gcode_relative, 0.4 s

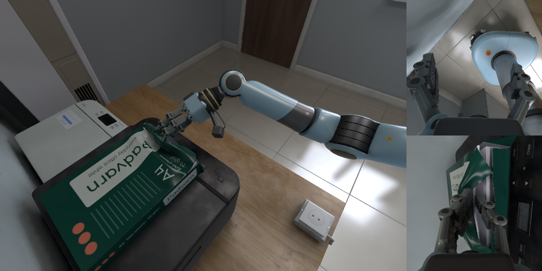R 691 -554 1072, 85 31 -42, -32 -32 -89, 3. L 283 241 759, 0 0 -100, 0 -100 0, 104. Camera 586 -201 1471, -1 -65 -76, -100 6 -4

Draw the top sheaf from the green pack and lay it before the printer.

T1 G91 G1 X0.1 Y-0.3 Z-0.3 A0.4 B-0.4 C-0.3 S0.3
